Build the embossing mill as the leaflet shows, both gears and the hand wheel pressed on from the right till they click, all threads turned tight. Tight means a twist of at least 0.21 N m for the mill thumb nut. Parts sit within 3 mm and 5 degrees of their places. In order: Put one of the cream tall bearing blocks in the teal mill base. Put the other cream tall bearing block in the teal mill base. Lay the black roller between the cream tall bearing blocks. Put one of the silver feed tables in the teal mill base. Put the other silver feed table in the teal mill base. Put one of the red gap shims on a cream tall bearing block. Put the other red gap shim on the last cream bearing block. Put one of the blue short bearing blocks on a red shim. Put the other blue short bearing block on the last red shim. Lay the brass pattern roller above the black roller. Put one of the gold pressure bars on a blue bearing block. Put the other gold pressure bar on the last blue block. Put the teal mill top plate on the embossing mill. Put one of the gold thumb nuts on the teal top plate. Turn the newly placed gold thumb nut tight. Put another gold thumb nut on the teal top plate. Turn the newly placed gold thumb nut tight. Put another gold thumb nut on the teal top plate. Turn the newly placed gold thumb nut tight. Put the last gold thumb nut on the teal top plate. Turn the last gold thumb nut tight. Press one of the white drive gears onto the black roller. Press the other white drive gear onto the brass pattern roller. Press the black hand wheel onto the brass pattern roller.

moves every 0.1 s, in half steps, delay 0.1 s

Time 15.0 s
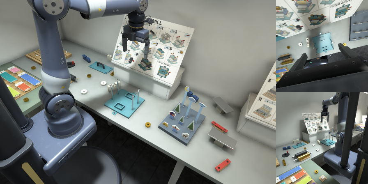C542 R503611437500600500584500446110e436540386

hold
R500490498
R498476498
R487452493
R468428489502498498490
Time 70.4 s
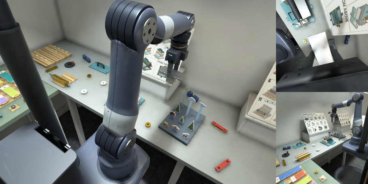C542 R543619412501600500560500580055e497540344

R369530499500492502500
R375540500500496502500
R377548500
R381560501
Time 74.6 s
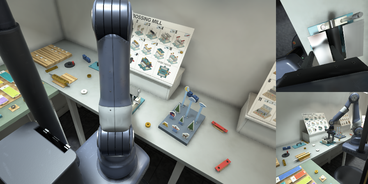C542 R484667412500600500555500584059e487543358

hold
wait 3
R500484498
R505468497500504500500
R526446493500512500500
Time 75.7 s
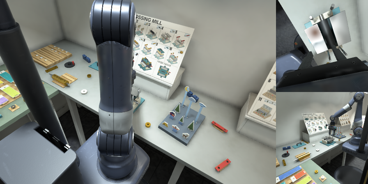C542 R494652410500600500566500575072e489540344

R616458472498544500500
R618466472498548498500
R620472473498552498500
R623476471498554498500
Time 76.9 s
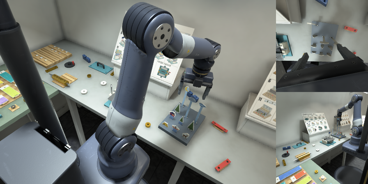C542 R572636392499600501595501470100e510542346

R627510472500546500500
R623518471500542500500
R616526474498536498500
R594538479498528498500
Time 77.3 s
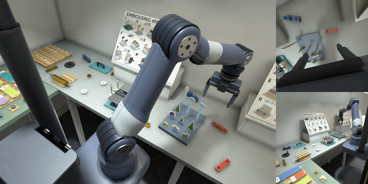C542 R599638386499600500579501439100e528550350

R569552484500520498500
R535574491500510498500
R511592498
R500598500
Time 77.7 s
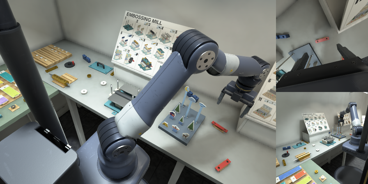C542 R615650382499600500569500427100e542559353

R500592500
R500570500
R498542500
R498518500
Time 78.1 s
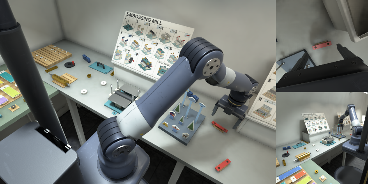C542 R615669382500600500569500427100e548565355

hold
R498498500500502500500
hold
hold
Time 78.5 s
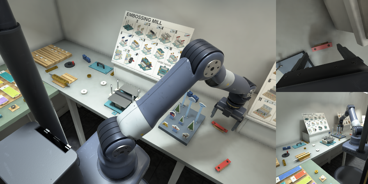C542 R615672382500600500568500427100e549566356

hold
hold
R496498499
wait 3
R498506500
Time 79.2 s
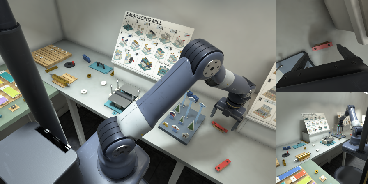C542 R615672382500600500568500427100e549566356

R498514500
R498526500500498498500
R498534500
R498530500
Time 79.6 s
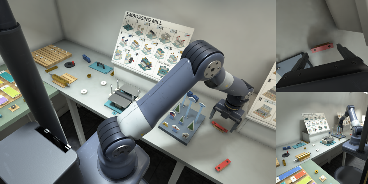C542 R614676382500600500569500427100e550567356

R498520500502500500500
hold
R500502498
hold
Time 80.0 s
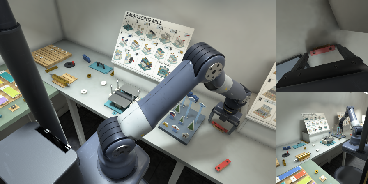C542 R614680382500600501569500428100e551569357

R498498498500500500473
R498498500
hold
hold
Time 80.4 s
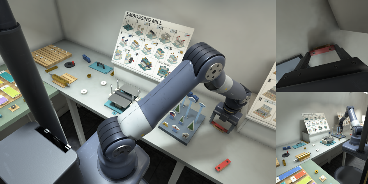C542 R614680382500600501569500428084e551569357

hold
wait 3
R498484498
R498464498
R498434500
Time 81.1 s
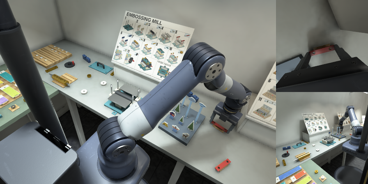C542 R614679382500600501569500428083e551569356

R496408501
R483396504500506500500
R467396511500512500500
R441402520500516502500
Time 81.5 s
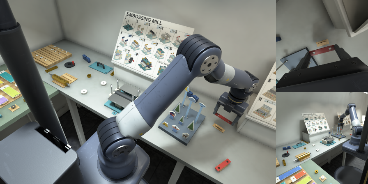C542 R613661383501600501568500426083e544561354

R416412529500520502500
R401426534500524502500
R396436537500528502500
R392444538500530502500
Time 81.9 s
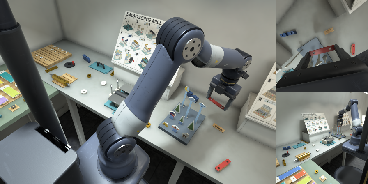C542 R597641389501600501556500417083e527550352

R387452539500532502500
R385460539500534502500
R383466542500534502500
R381474542500536502500
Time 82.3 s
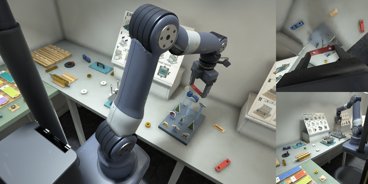C542 R572630398501600500534500406083e509543348

R378480544502536502500
R380486544502536500500
R380492544500536502500
R378500544500536502500
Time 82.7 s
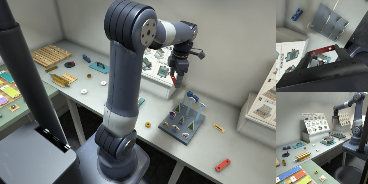C542 R546626407501600500508500400083e497540343

R378506544502536502500
R380512544502536502500
R380518544502534502500
R380526544502532502500
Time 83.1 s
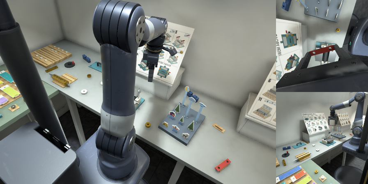C542 R520626416501600500480500402083e492539341

R383532542502530502500
R386542543500528502500
R391550542500526502500
R404556537502522502500
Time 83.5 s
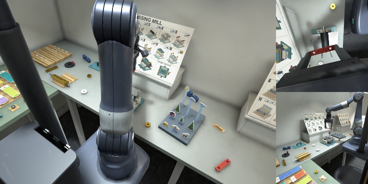C542 R494633426501600499459500409083e489540348

R422558528502516502500
R451552518502510502500
R476538509502506502500
R493520503
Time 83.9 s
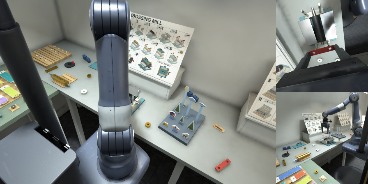C542 R477645432500600500447500415083e485543359

R498506500500502500500
hold
hold
hold
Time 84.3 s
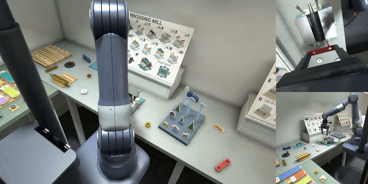C542 R476648432500600500446500416083e484544361

hold
R504500499
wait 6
R500506500500498498500
R500512502499498496500
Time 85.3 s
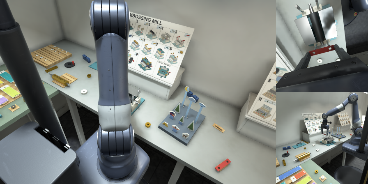C542 R476648433500600500446500416083e484544361

R500516500
R500516498
R500516498
R502514498
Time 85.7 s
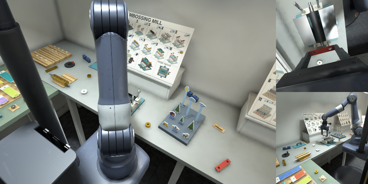C542 R476652433502600499447500416083e484545363

R502508498
hold
hold
hold
R500510498
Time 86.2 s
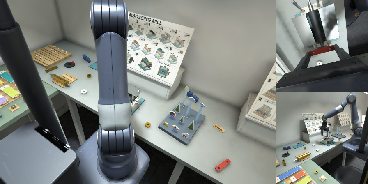C542 R476653433502600499447500415083e484545365

R500526498
R502548498
R502560498
R500552498
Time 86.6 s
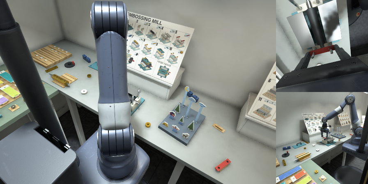C542 R476661433502600499447500415083e483547368

R500536498
R500516498
R502504498500502500510
hold
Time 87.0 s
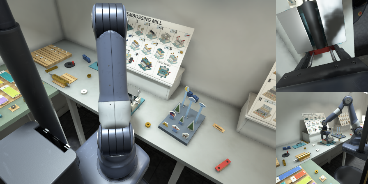C542 R476668433502600499446500416083e482549373

hold
hold
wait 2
R500482498
R500462498
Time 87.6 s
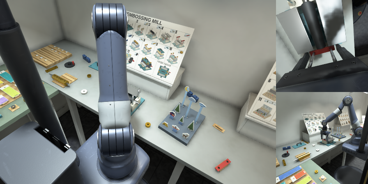C542 R476668433502600499446500416093e483549373

R500430498
R503410497
R512408482
R524424464500502500507
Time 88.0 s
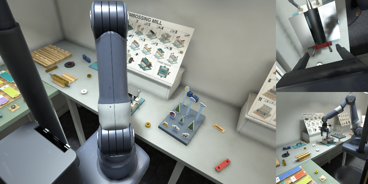C542 R476654433502600499446500416093e484545365

R547448434500506500500
R569468408500508500500
R583486397500508500500
R587496398500508500500
